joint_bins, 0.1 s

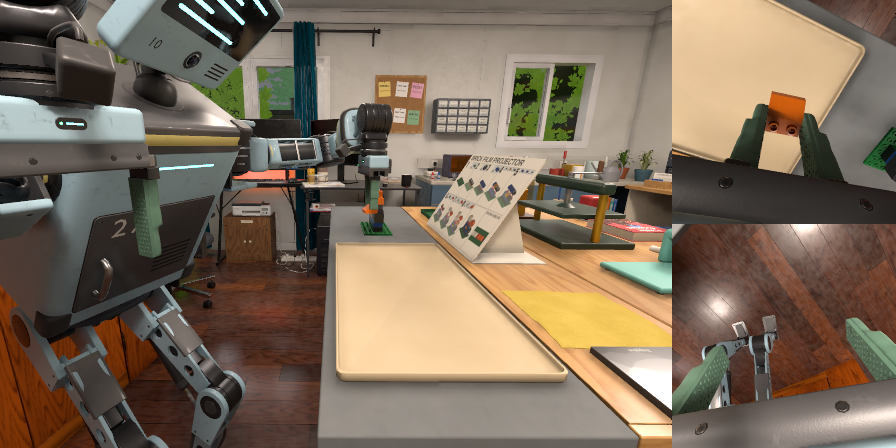R joints 149 65 -94 122 -69 101 -121, 404 -299 1002, -1 1 -100, 0 -100 -1, 110. L joints 121 70 -72 117 98 -105 83, 437 351 949, 0 -1 -100, -56 83 -1, 30. Torso joints 334. Base. Camera 689 -438 1097, -39 89 -24, 91 41 1

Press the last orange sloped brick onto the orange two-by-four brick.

128 128 128 128 128 128 128 255 128 138 131 124 128 124 141 3 128 128 128 128
